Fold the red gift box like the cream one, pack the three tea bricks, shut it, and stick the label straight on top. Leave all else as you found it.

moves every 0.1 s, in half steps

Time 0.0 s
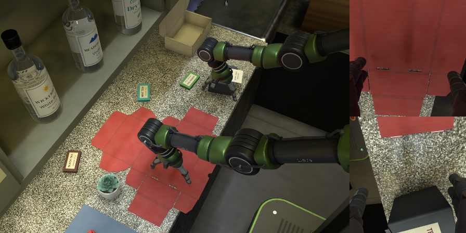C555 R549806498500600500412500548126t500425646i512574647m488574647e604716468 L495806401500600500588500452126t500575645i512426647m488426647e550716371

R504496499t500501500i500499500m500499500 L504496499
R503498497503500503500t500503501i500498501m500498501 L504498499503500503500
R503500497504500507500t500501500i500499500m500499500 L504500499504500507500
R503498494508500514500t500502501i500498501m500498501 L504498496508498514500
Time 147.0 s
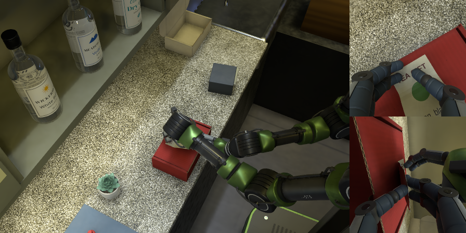C555 R517794427412524542478403510000t500491644i512508645m488508645e645763429 L497797436466590528586518549014t500515645i512485646m488484647e568751358

Rt500496500i500505500m500505500 Lt500510503
Rt500490501i500508501m500509501 Lt500510504
Rt500489501i500507501m500508501
Rt500489502i500506502 Lt500511504
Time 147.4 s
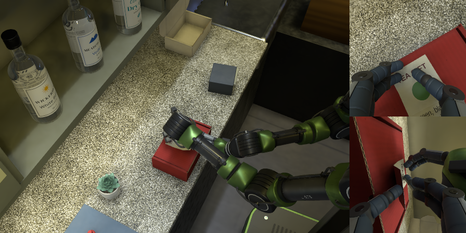C555 R517793427412524542478403510018t500481645i512516646m488517646e645763429 L497797436465590528586518549014t500515645i512485646m488484647e568751358

R503500500t500492501i500504501
R507500499t500494501 Lt500511503
R510500496t500496501m500501500
R514500495t500498501 Lt500511503
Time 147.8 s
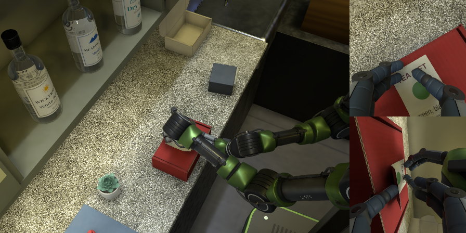C555 R518793426412524542478403510025t500476646i512519647m488518646e646763429 L497797436466590528586518549015t500516645i512485646m488484647e568751358

R519502491 Lt500512503
R529500487t500501500
R548498478t500503499
R564494469t500505498
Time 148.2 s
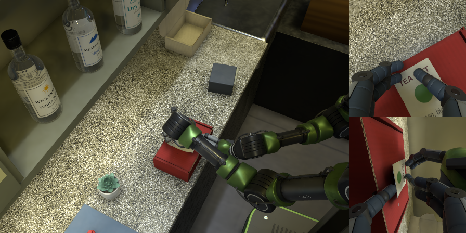C555 R522793425412524542479403510029t500472648i512519647m488519646e649764430 L497797437466590528586517548018t500519646i512485646m488484647e568751358

R554492473t500507497
Rt500510496 Lt500508503
R516494491t500510496 Lt500506503
Rt500506498
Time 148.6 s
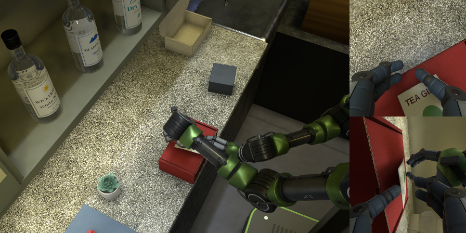C555 R528792421412524542478403510021t500481644i512519647m488519646e653763432 L497797437466590528586517549019t500520646i512485646m488484647e568751358

Lt500505502
Lt500505502
Rt500500501 Lt500504502
R496500501t500499501 Lt500503502
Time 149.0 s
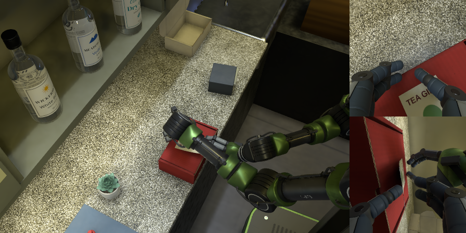C555 R528792422412524542478403510018t500483644i512519647m488519646e653763432 L497797437466590528586517548019t500520646i512485646m488484647e568751358

R494502500 Lt500503501
Rt500498501 Lt500503501
Lt500503501
Rt500498501 Lt500502501
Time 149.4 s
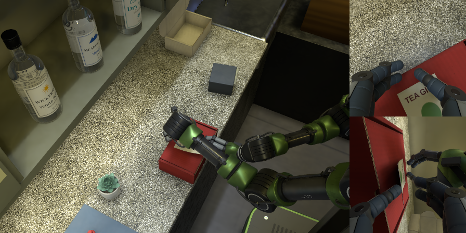C555 R528792422412524542478403510020t500481645i512519647m488519646e653763431 L497797437466590528586517548018t500519646i512485646m488484647e568751358

Rt500498501
hold
Lt500501501
Rt500499500
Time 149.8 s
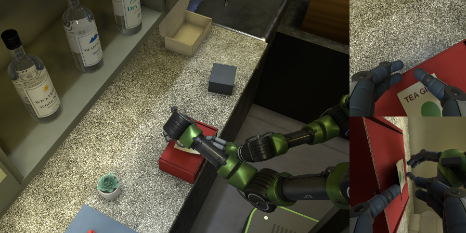C555 R528792422412524542478403510022t500480646i512519647m488519646e653763431 L497797437466590528586517548017t500519646i512485646m488484647e568751358

L499512493
L500500492t500500501
L505490490
R496498501 L515486486
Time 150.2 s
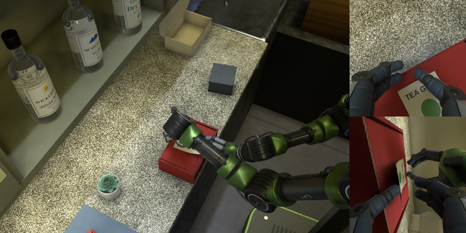C555 R527793422412524542478403510022t500479646i512519647m488519646e653764431 L497797436466590527586518549018t500519647i512485646m488484647e568752358

R493496504 L526482484t500499500
R490494504 L533486483t500498499
R491496505 L532490484500502500500
R494498503t500501499 L522496491
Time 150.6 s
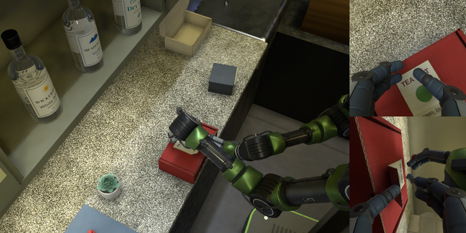C555 R525792423412524542478403510022t500479646i512519647m488519646e652764431 L503794433466590527586518548016t500517646i512485646m488484647e572754355

L510498496
hold
hold
hold
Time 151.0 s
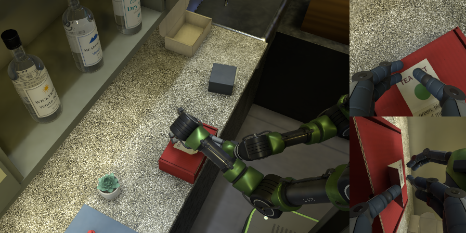C555 R525792423412524542478403510021t500480645i512519647m488519646e651764431 L503794433466590528586518548016t500517646i512485646m488484647e573754355

hold
hold
R504498499t500500501
R506498497
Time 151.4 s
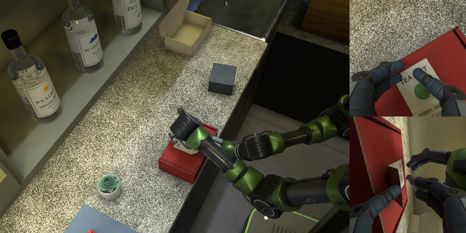C555 R525792423412524542478403510021t500480645i512519647m488519646e651764431 L503794433466590528586518548016t500517646i512485646m488484647e573754355

hold
L501498499
Rt500499500
hold
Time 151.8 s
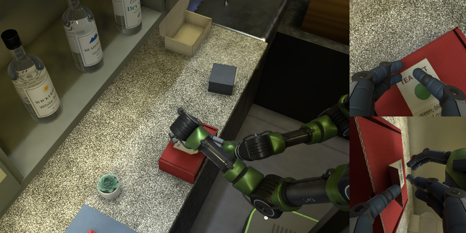C555 R525792423412524542478403510021t500480646i512519647m488519646e652764431 L503794433466590528586518548016t500517646i512485646m488484647e573754355

hold
L503508500499496499500
L506518500496492496500
L506524500495490494500
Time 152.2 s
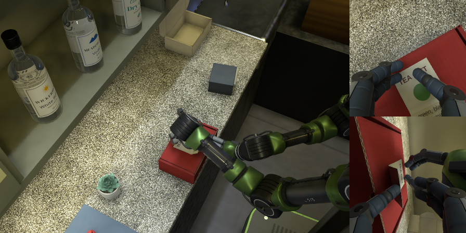C555 R525792423412524542478403510022t500479646i512519647m488519646e652764431 L504796433467591525585517550016t500517646i512485646m488484647e573754355

Rt500501499 L506524500495490494500
L506518500
L503514497
Lt500503501
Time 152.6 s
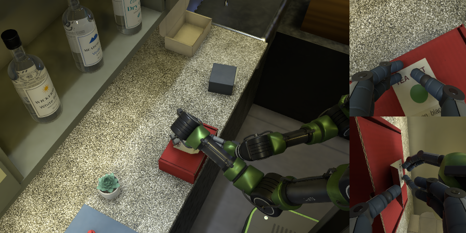C555 R526792423412524542478403510021t500480645i512519647m488519646e651763431 L504798434468592523583516553013t500514644i512485646m488483647e572754356

Lt500504502m500501500
Lt500505502
Rt500499501
Lt500506502m500501500
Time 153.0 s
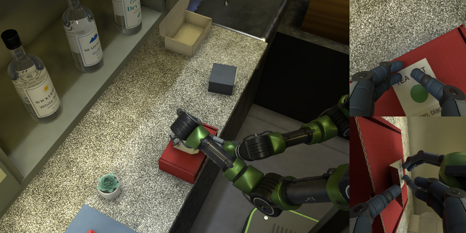C555 R526792423412524542478403510022t500480645i512519647m488519646e651763431 L504798434468592523583516553013t500514644i512485646m488484647e572754356

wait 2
Lt500507503
hold
Rt500501500 L502510496497498500500t500507503
L503498497494492497500t500508503
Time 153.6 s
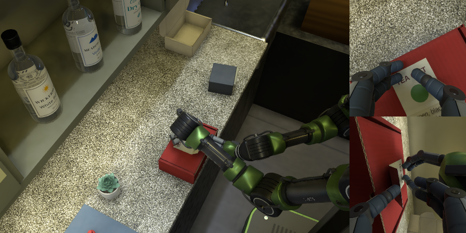C555 R526792423412524542478403510022t500479646i512519647m488519646e651763431 L504797434468592523583516553014t500515645i512485646m488484647e572754356

L504484496495486494500
L520482490493482493500
L533488483493482493500t500502501
Rt500500499 L535510484t500496499
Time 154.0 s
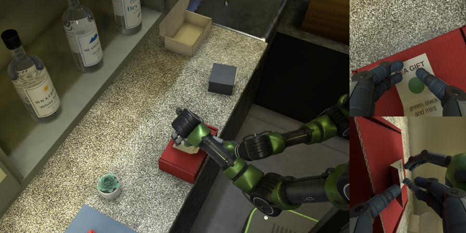C555 R525792423412524542478403510021t500480646i512519647m488519646e652764431 L506796432470594516578515560021t500522647i512485646m488485647e573754356

L522526491t500495498
L507524496
L502518496t500498499
hold
